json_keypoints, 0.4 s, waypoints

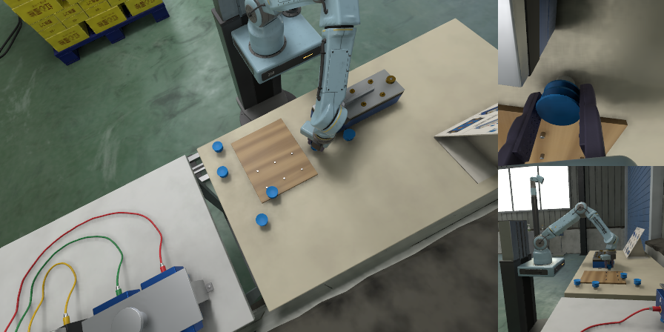R 607 -64 29, 1 0 -100, 91 42 1, 37. Base. Camera 899 -348 837, -40 3 -92, 42 90 -15
{"arm": {"points": [606.0, -64.2, 148.8, 580.6, -75.8, 28.6, 632.6, -51.7, 29.0]}, "base": [0.0, 0.0, 0.000]}

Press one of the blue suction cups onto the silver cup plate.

{"arm": {"points": [605.9, -63.6, 149.7, 586.4, -72.7, 29.5, 627.5, -53.9, 29.9]}, "base": [0.0, -0.1, 0.000]}
